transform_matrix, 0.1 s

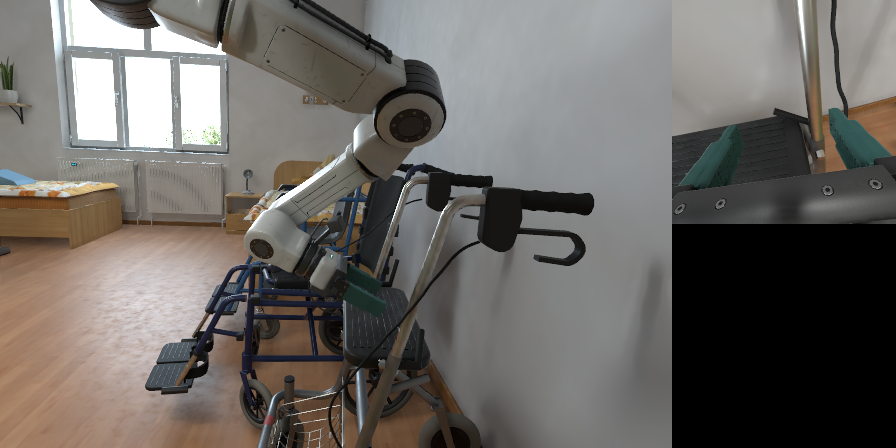R 531 -335 723, -9 -88 -46, -99 11 -1, 94. Camera -155 -203 987, 98 -8 -19, -7 -100 4
matrix: -0.060 -0.994 -0.094 0.531 -0.454 0.111 -0.884 -0.335 0.889 -0.011 -0.458 0.723; gripper: 0.094

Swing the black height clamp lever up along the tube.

matrix: -0.048 -0.993 -0.110 0.523 -0.415 0.120 -0.902 -0.343 0.908 0.002 -0.418 0.689
